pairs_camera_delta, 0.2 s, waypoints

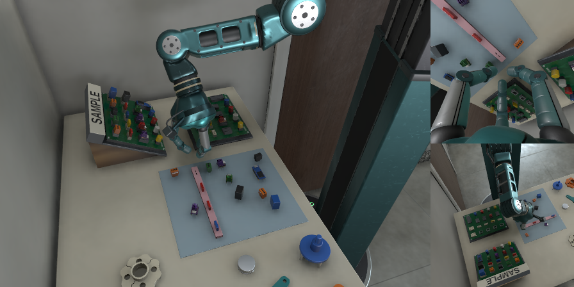R -48 11 791, 1 73 68, -52 -58 63, 21, tips 0 -19 152, 16 9 152, -17 10 152. Base. Camera 1370, 0 -74 -67

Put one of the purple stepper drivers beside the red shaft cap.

position x=+1 y=+38 z=-42 rotation rx=-0.7 ry=-6.9 rz=-6.5 thumb thumb_x=+0 thumb_y=+0 thumb_z=+0 index index_x=+0 index_y=+0 index_z=+0 middle middle_x=+0 middle_y=+0 middle_z=+0 | base forward=+0 left=+0 turn_left=+0.0
